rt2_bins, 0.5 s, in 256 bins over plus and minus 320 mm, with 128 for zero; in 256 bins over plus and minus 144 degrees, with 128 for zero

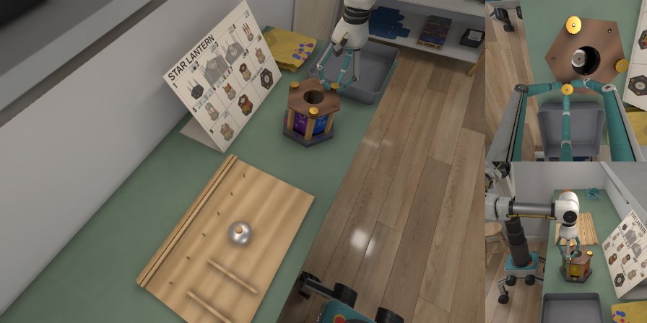R 413 -558 154, 0 0 -100, 83 -55 0, 22, tips 0 -16 200, 17 8 200, -15 9 200. Base. Camera 312 67 706, 33 -41 -85, -86 -51 -8

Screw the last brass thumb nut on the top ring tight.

0 128 128 128 128 128 72 248 128 131 126 124 127 127 132 126 126 128 128 128
